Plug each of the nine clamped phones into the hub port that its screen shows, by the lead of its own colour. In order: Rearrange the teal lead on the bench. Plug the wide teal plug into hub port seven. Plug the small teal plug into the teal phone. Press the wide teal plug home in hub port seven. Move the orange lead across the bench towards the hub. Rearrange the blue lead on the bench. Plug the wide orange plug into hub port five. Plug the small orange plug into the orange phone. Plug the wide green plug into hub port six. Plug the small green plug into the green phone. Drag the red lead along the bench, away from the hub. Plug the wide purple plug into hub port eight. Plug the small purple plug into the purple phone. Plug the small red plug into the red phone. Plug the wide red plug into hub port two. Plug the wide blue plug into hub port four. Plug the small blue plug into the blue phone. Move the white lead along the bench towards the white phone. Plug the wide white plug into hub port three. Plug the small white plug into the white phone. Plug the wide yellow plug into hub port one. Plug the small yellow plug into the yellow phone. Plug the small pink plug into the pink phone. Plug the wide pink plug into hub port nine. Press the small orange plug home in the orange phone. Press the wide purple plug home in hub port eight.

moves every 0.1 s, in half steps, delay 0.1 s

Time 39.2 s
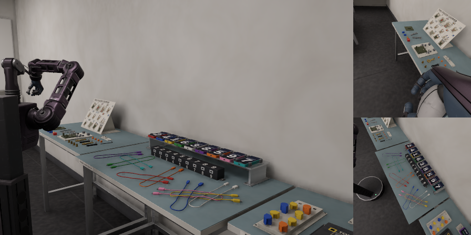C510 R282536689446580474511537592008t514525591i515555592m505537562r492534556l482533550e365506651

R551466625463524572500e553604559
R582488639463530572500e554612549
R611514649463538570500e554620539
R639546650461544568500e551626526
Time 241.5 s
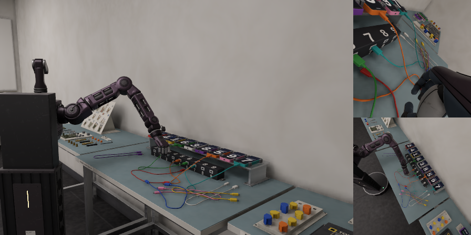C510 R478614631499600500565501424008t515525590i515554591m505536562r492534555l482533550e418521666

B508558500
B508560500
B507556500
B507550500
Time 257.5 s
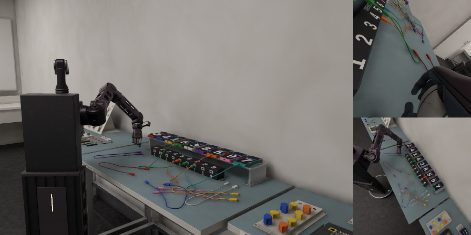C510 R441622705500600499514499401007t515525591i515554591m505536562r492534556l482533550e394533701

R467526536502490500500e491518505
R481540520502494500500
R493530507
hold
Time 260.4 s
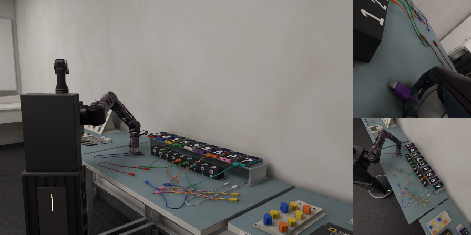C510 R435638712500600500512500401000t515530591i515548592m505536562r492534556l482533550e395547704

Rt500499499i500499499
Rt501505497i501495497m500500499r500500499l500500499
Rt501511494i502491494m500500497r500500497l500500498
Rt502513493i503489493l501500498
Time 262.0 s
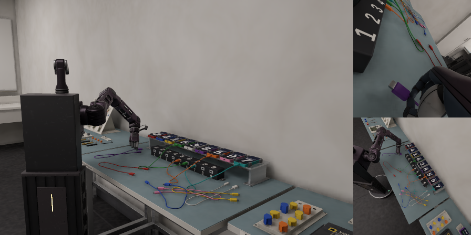C510 R435627712500600500512500401000t515532590i516544591m506537553r492535548l482534544e393537702

R498476498
hold
hold
hold
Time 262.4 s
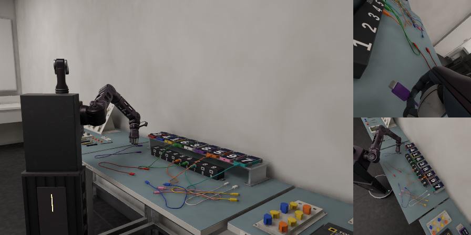C510 R435623712500600500512500401000t515532590i516544591m506538553r492535547l482534543e393535702

hold
R518488472500498500500
R537476442500494500500
R552468422500490500500
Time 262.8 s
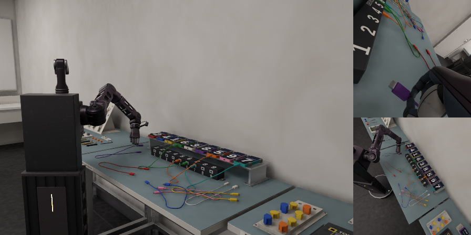C510 R439621707500600500514500401000t515532590i516544591m506538553r492535547l482534543e394532700

R561464413500488498500
R564464409500488498500
R562464409498488500500
R564468407498488500500
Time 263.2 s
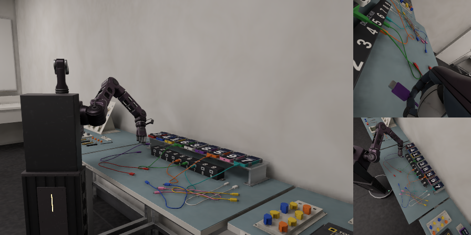C510 R453614688500600500523501403000t515532590i516544591m506538553r492535547l482534543e401522696

R564476405500488498500
R564488405500488498500
R566498405498488500500
R568504406498488500500
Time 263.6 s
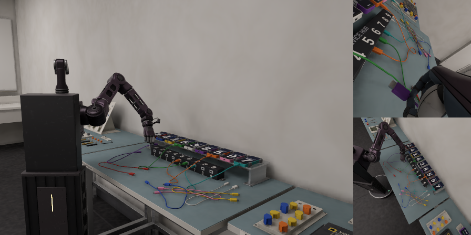C510 R467611668499600501531501405000t515532590i516544591m506538553r492535547l482534543e413517691

R568508404498486498500
R566508403500486498500
R566508405500488498500
R568508404498488498500
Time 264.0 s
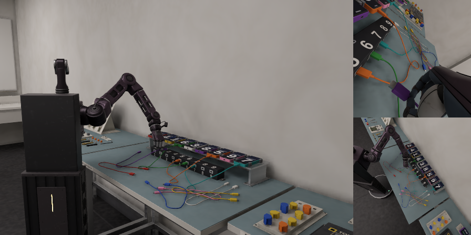C510 R482613648499600501541501409000t515532590i516544591m506538553r492535547l482534543e430518684

R568508406498488498500
R566508405500488498500
R568506404500488498500
R568506404498488498500
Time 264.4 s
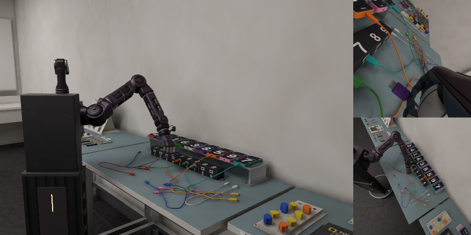C510 R496615628499600501548501413000t515532590i516544591m506538553r492535547l482534543e447520671

R570512408498486498500
R576526425500486498500
R577542447500488498500
R571550479498490498500
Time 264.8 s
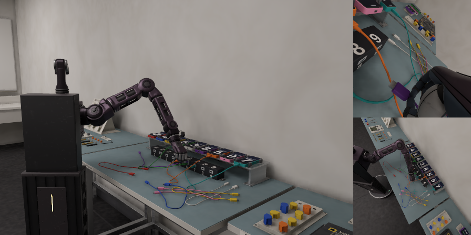C510 R512621612498600501556502417000t515532590i516544591m506538553r492535547l482534543e461527655

R562550502499492496500
R548536516
R536522521500498498500
R524510519
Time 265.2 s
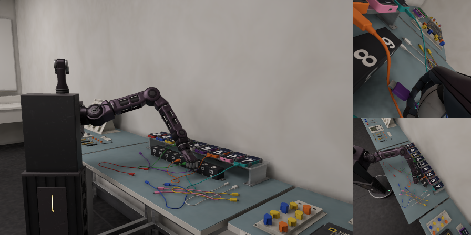C510 R523629614499600500560501420000t515532590i516544591m506538553r492535547l482534543e466537652

R514504514
R507500507
R501500504
hold
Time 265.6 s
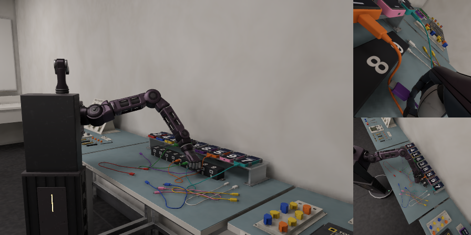C510 R525630615499600500560501420000t515532590i516544591m506538553r492535547l482534543e466538652

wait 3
R498498502
hold
R498498502
hold
hold
R500498502498498500500
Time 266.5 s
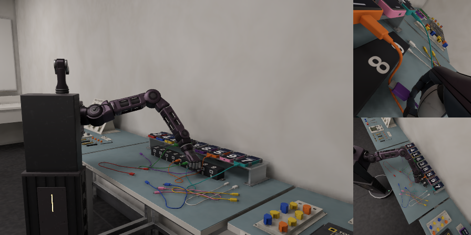C510 R525630616500600500560500420000t515532590i516544591m506538553r492535547l482534543e466538652

R501498504
R503498506
R503500504
R501500504
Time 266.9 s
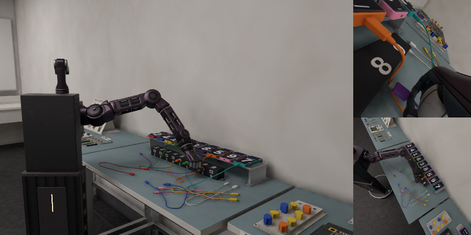C510 R526630617500600499560500420000t515532590i516544591m506538553r492535547l482534543e466539653

R501500504
R503498504
R503498504
R505498507
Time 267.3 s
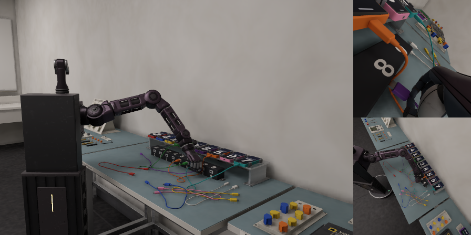C510 R527630617500600499560500420000t514532590i516544591m506538553r492535547l482534543e466539653

R507498509
R507500511
R511500511
R512500514
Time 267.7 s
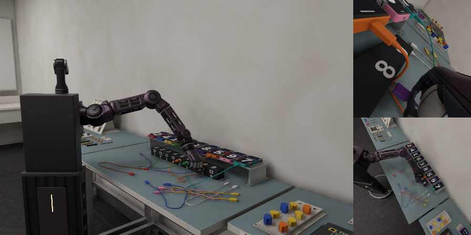C510 R527630617499600499560500420000t514532590i516545592m506538553r492535547l482534543e466540652

R512500516
R512498518
R513498522
R515498524
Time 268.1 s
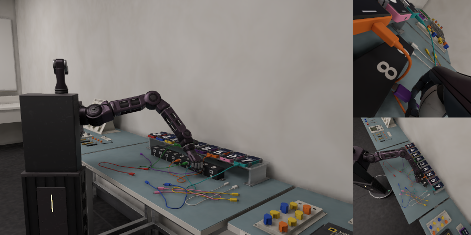C510 R528631618499600499560500420000t512533590i516545592m506538553r492535547l482534543e467541652

R517496524
hold
hold
R512496518
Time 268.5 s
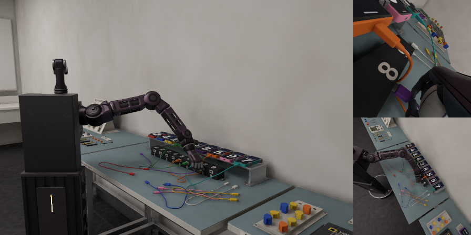C510 R528631618499600499559500419000t511533590i516545592m506538553r492535547l482534543e467542652

R506496513
R503496508
R500496504
R494496499
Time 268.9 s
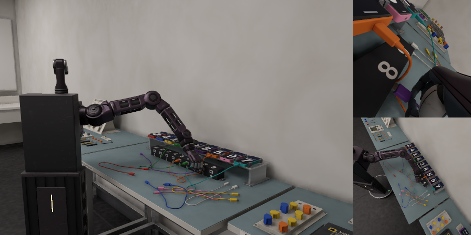C510 R527630618499600499560500420000t512533590i516545592m506538553r492535547l482534543e466540652

R490496497
R485498490
R485498490
R491498495
